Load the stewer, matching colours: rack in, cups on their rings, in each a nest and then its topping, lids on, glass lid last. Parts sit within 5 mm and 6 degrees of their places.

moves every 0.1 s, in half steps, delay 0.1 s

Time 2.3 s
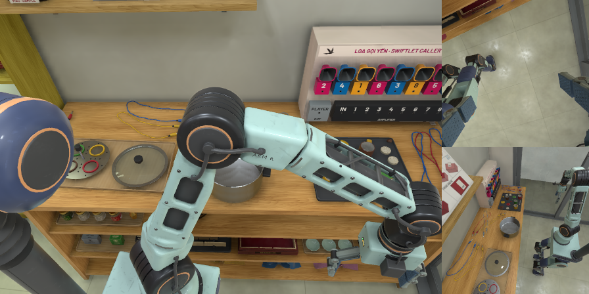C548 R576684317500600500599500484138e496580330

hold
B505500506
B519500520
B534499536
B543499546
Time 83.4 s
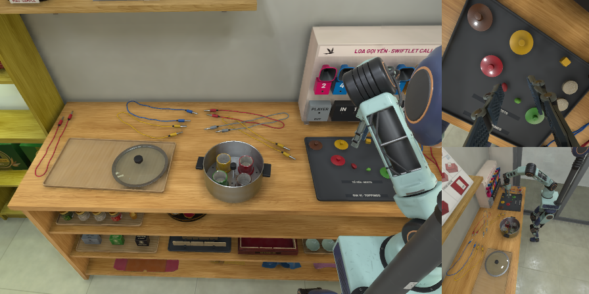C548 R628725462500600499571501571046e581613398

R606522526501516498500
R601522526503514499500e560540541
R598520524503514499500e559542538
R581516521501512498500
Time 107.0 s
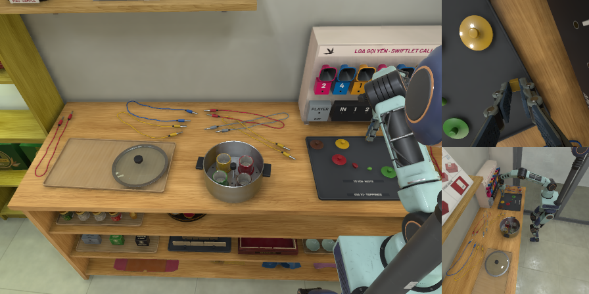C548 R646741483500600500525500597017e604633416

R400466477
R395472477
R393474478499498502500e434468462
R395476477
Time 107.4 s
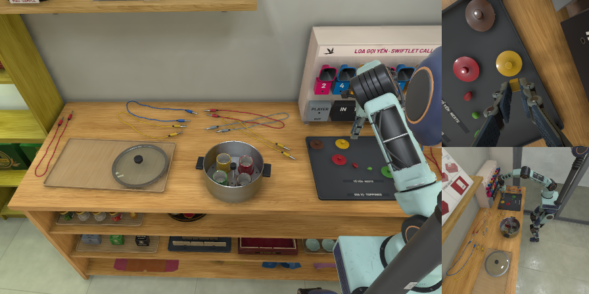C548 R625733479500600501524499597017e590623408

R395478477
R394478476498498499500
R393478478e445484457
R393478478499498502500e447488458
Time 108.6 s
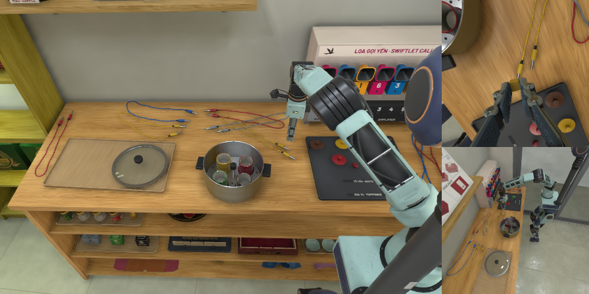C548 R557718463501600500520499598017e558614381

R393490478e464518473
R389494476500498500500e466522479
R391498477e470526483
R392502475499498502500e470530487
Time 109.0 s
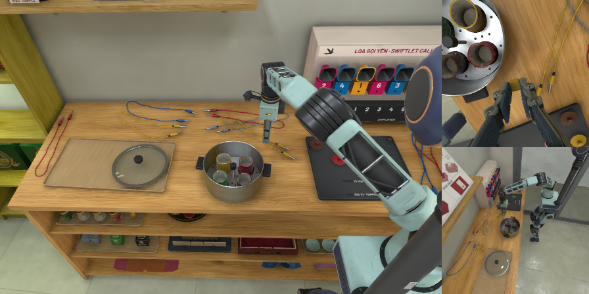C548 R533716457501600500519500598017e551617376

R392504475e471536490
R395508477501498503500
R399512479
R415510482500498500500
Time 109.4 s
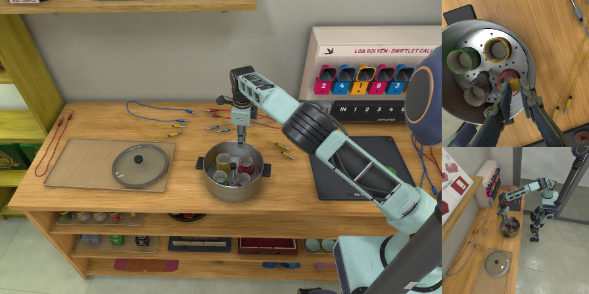C548 R510717452500600500518500598017e545625374

R439508488
R466506492
R486502497
R497500501
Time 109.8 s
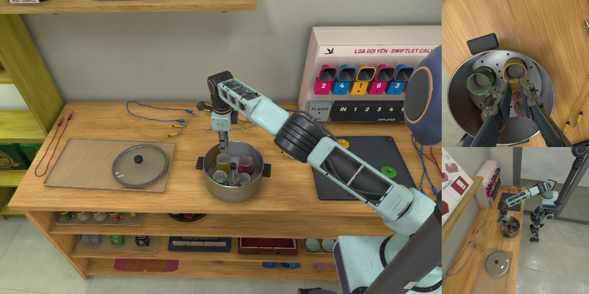C548 R496719448501600500517500599017e542633375

hold
R502500501499498502500
hold
hold
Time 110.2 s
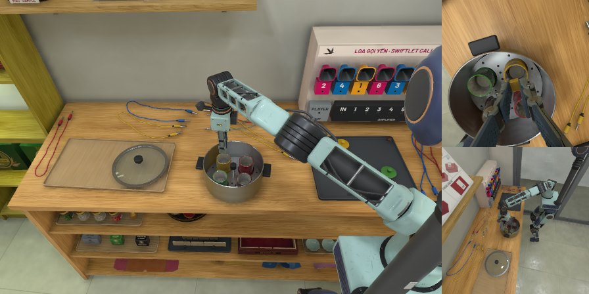C548 R496719449500600500516500599017e542633375

R500514500
R499530502
R499544502
R496546503e491526500
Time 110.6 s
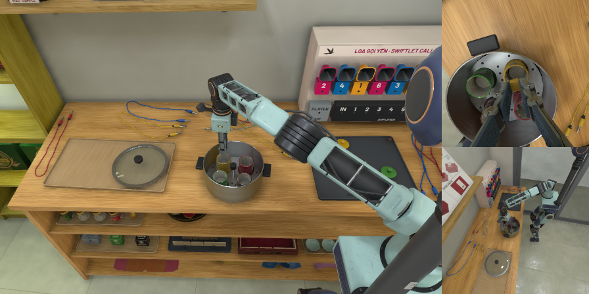C548 R496722449500600500516500599017e542634376

R499538502
R500526500
R500518500
R500514500
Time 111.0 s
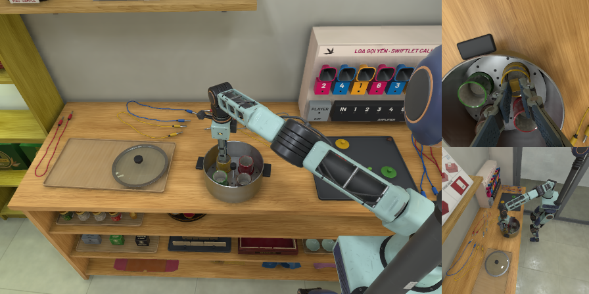C548 R496730449500600500516500599017e540638376

R500508500
hold
R500500500
hold
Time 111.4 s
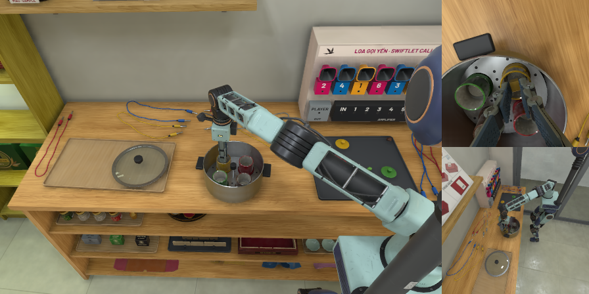C548 R496732449500600500516500599017e540639376

R500500500500500500508
hold
hold
hold
R500498500
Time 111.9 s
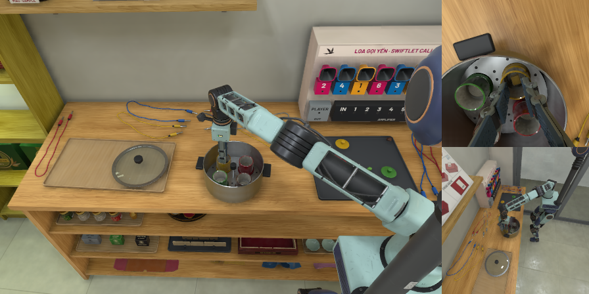C548 R496732449500600500516500599025e540639376

R500484500
R497468501
R485458508
R472456515
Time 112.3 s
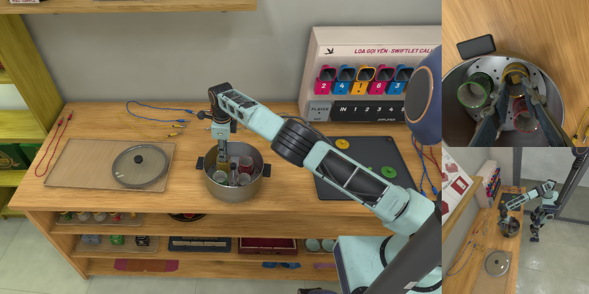C548 R495728449500600500516500599025e540638376

R471468517
R475482514
R487492509
hold
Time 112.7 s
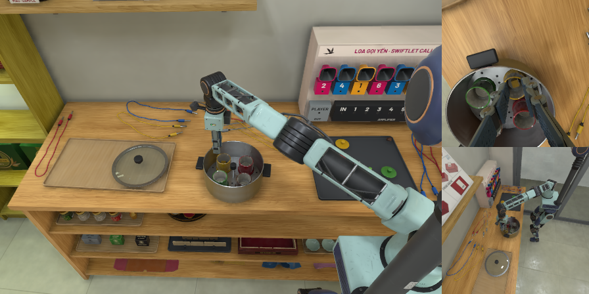C548 R490721452500600500516500599025e543643383

R498500499
hold
R503500499
R520498501500504500500
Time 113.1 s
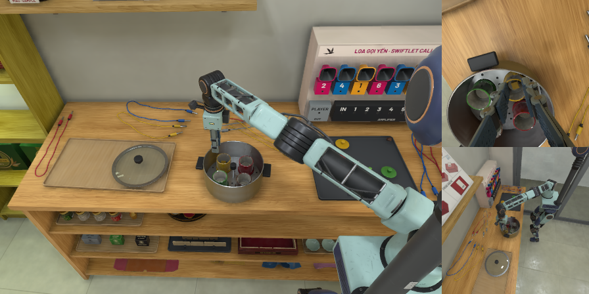C548 R489721453500600500516500599025e543644384

R540494500502508501500
R570490499502512501500
R590488498500514500500e503432459
R604490498498518499500
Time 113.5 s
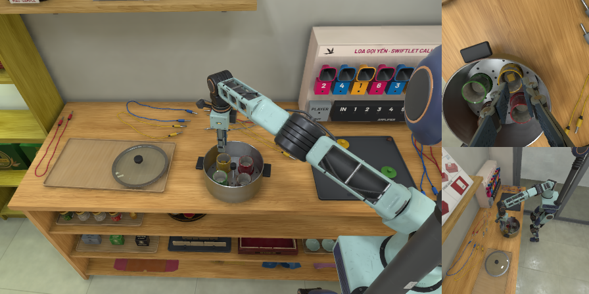C548 R497720452499600500521500598025e543634378

R606492497499518497500
R609494496501518498500
R611496497501518498500e521454484
R611500497498520499500e520464492
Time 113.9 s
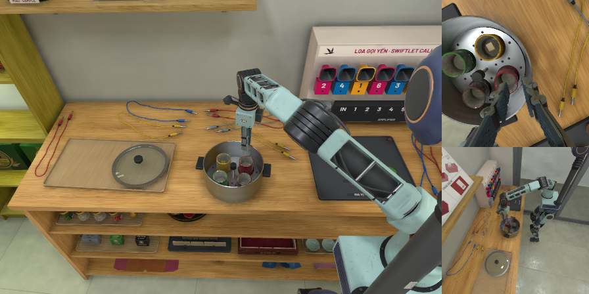C548 R520718452499600501534500594025e546620372

R608502498498520499500e521470497
R610506499499518497500e523472503
R611510497499518497500e525476508
R606512497499518497500e526480511
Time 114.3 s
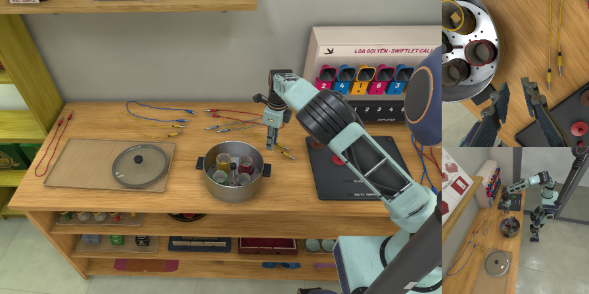C548 R544719452499600500547500589025e552613371

R606516497501518498500e524486514
R606518497500518500500e524488519
R606520497500518500500e527492527
R604520498498518499500e528496530
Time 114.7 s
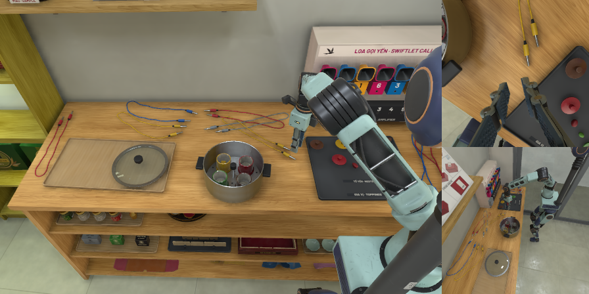C548 R567722451500600501558500581025e557609374

R606520497499518497500e529500532
R606520497501518498500e530500533
R606522497501518498500e533504537
R606520499500518500500e537506538
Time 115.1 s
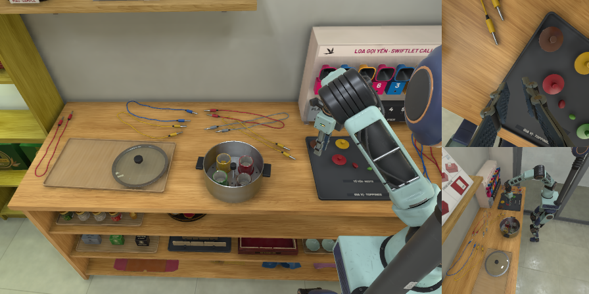C548 R590726451500600500569500573025e564608381

R606520499500518500500e540508540
R600520496501518498500e538510539
R591518496499516497500e538512537
R570514499501512498500e530510529
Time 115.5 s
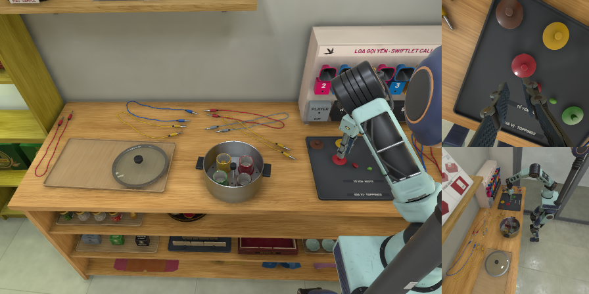C548 R612731451500600500578500563025e573610390

R547510499500508500500e520508519
R523504498
hold
R499500502501500498500
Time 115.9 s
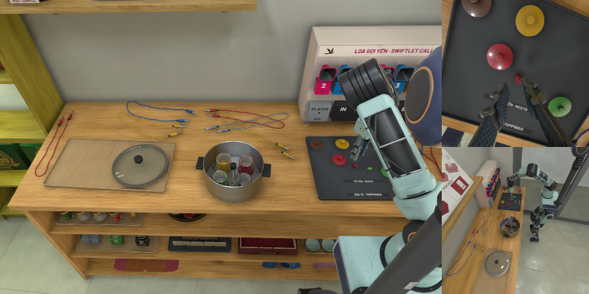C548 R623733450500600500582500557025e578612395

hold
R500502500
R505520498
R509538496
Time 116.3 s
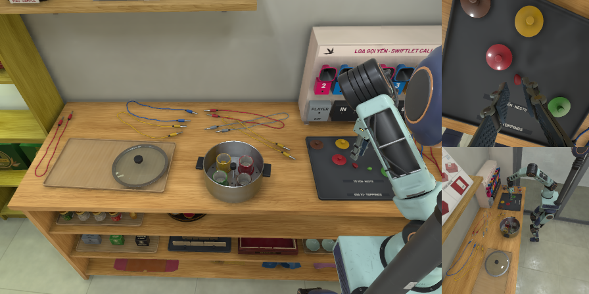C548 R623733451500600500582499557025e578612395

R509548496
R505544498
R503534499
R500520500
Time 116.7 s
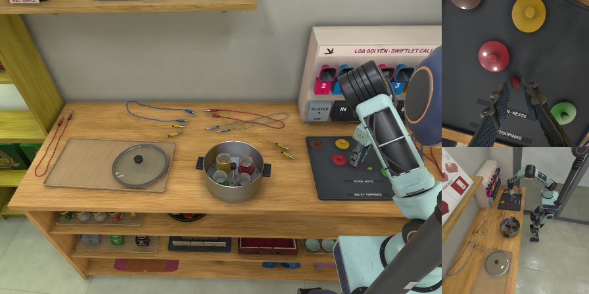C548 R625742450500600500582500557025e580616399

R500510500
hold
R500500500
hold
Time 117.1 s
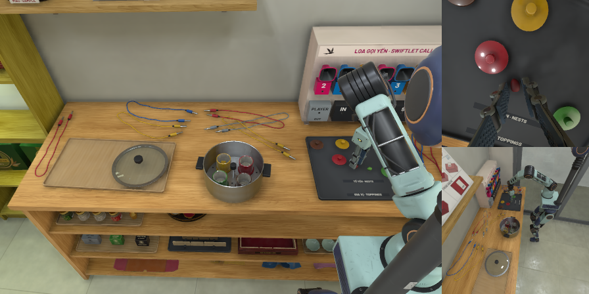C548 R625745450500600500582500557025e580617400

R500500500500500500486
R500500500
hold
hold
hold
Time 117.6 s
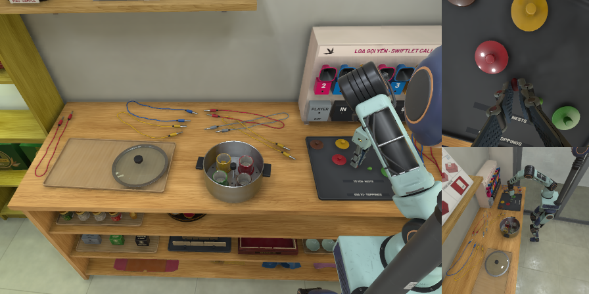C548 R625745450500600501582500557011e580617400

hold
R500480500e491494491
R500460500
R498452499
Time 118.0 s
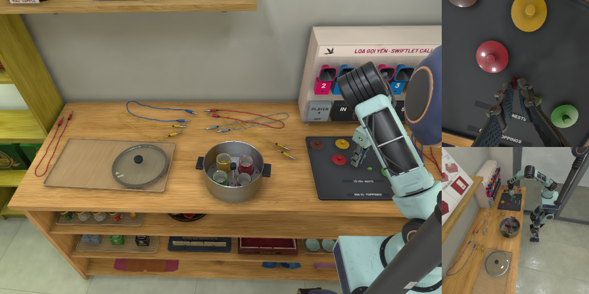C548 R625742450500600501582499557011e579617400

R500460500
R500476500
hold
R500500500
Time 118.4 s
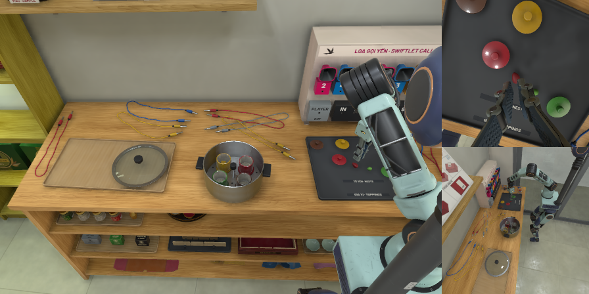C548 R625735450500600501582499557011e579612396

hold
R498500499501500498517
R492498498507500490500
R485498495513500479500
R481496493517500475500
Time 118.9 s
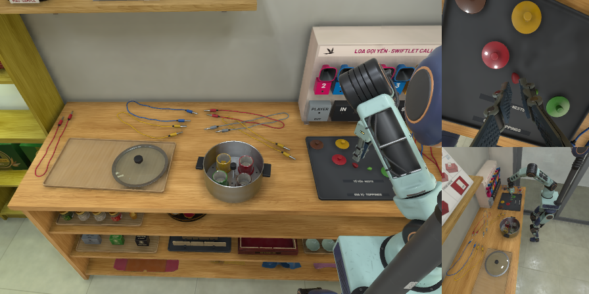C548 R625735450503600502582496557022e577611394

R481496493517500475500
R483498494516500477500e434510454
R485498495513500478500e436518457
R488498496509500487500
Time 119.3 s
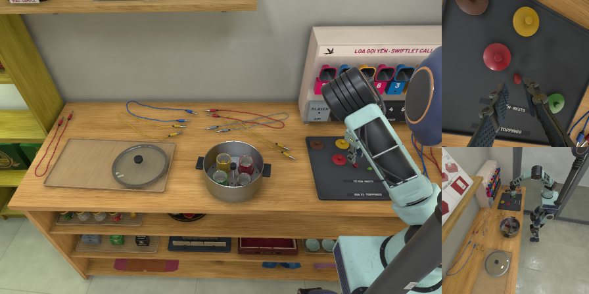C548 R621734448521597515579474556028e564611384

R496500498503500495500
hold
hold
R513518502
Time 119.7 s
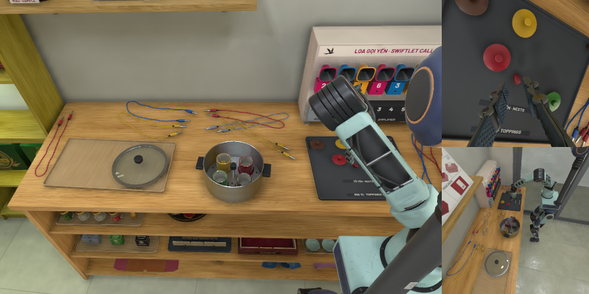C548 R619734448527594519577467554028e559612380

R524536505
R526544506
R518542504
R511534501
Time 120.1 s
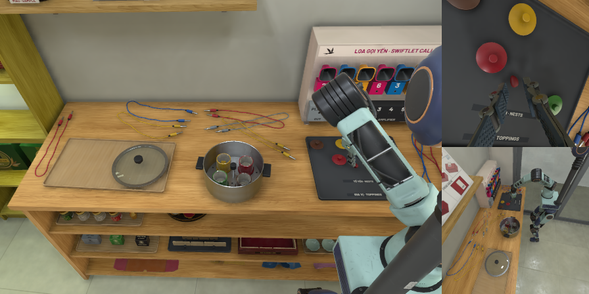C548 R623740449527595518577467554028e562614386

R504522500
R500510500
hold
hold
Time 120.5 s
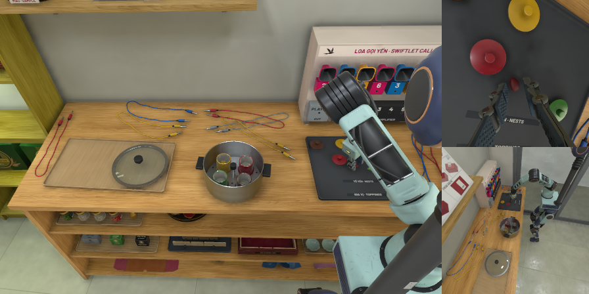C548 R624746449527595518577467554028e565616390

hold
R497500501
hold
R497498501
hold
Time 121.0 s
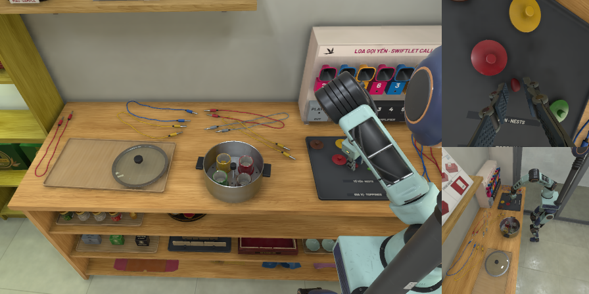C548 R624746449527595518577467554028e565616390

R500500500
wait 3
R500500500500500500486
hold
hold
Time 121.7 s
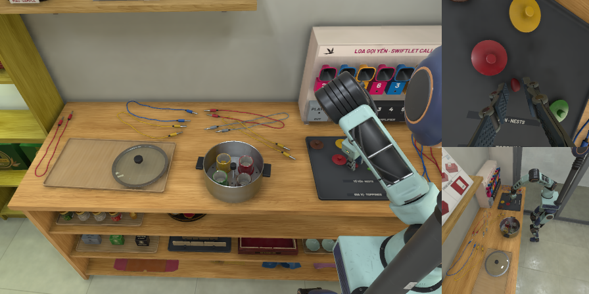C548 R624746449527595518577467554025e565616390

hold
hold
hold
hold
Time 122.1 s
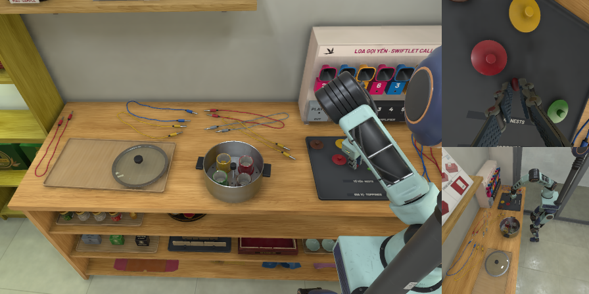C548 R624746449527595519577467554014e565616390

hold
R491484500e483498485
R479464498e475492470
R452452498499494502500e467484454
R427452499496486504500
